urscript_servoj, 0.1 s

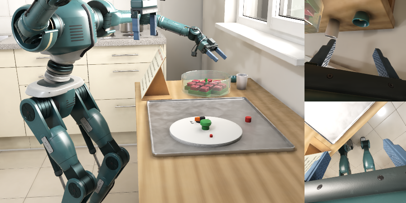R joints 119 25 -98 84 -64 98 -121, 470 -95 327, 0 0 -100, 0 -100 0, 110. L joints 78 84 -99 69 -29 31 -68, 535 592 118, 80 -20 -56, 23 97 -1, 78. Torso joints 371. Base. Camera 1095 -1203 492, -45 83 -31, 88 47 -2
servoj([2.0832, 0.4299, -1.7036, 1.4649, -1.1174, 1.7042, -2.1070]) # right
rq_move(0) # right
servoj([1.3684, 1.4613, -1.7257, 1.1965, -0.5023, 0.5329, -1.1821]) # left
rq_move(74) # left
set_torso([0.371])
set_base([0.000, 0.000, 0.0000])

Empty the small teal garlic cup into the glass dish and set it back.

servoj([1.1963, 1.3436, -1.6623, 1.0188, -0.1737, 0.5451, -1.5050]) # left
set_base([0.000, 0.000, -0.0001])
